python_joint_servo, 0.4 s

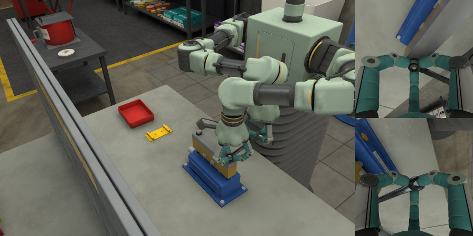R joints 93 -14 -84 96 -126 117 124, 325 171 157, 0 0 -100, -60 80 0, 18, tips 0 -17 131, 14 6 131, -16 10 131. L joints 112 39 -113 109 -103 92 -76, 467 188 158, -1 0 -100, -41 -91 0, 16, tips 0 17 131, 14 -8 132, -13 -7 131. Torso joints 325. Base. Camera 893 621 777, -40 -69 -60, -83 55 -7
right.servo_j([1.623, -0.241, -1.470, 1.681, -2.199, 2.034, 2.168])
right.gripper.move(0.018)
right.move_thumb(0.000, -0.017, 0.131)
right.move_index(0.014, 0.006, 0.131)
right.move_middle(-0.016, 0.010, 0.131)
left.servo_j([1.959, 0.673, -1.964, 1.911, -1.805, 1.602, -1.325])
left.gripper.move(0.016)
left.move_thumb(0.000, 0.017, 0.131)
left.move_index(0.014, -0.008, 0.132)
left.move_middle(-0.013, -0.007, 0.131)
torso.move(0.325)
base.move(0.000, 0.000, 0.000)

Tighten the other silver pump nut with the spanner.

right.servo_j([1.634, -0.196, -1.475, 1.734, -2.175, 2.018, 2.082])
right.gripper.move(0.003)
right.move_thumb(0.000, -0.014, 0.130)
right.move_index(0.009, 0.011, 0.130)
right.move_middle(-0.010, 0.001, 0.126)
left.servo_j([1.956, 0.673, -1.954, 1.913, -1.812, 1.612, -1.213])
left.gripper.move(0.002)
left.move_thumb(0.000, 0.011, 0.127)
left.move_index(0.009, -0.001, 0.128)
left.move_middle(-0.010, -0.005, 0.129)
